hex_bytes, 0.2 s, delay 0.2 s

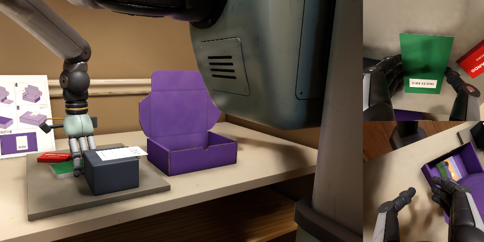R 215 160 965, -23 87 -44, -96 -28 -6, 33, tips 0 -26 145, 23 25 146, 0 25 147, -23 25 147. L -284 286 759, 0 100 -1, -58 1 82, 85, tips 0 53 145, 23 -50 146, 0 -50 146, -23 -49 146. Base. Camera 321, 0 20 98, 100 -2 0

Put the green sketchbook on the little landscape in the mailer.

7FA803802800800800BB38008008008008008008008008008008008007E581E5E9800800800729800800800800800800800800800800800800800800800
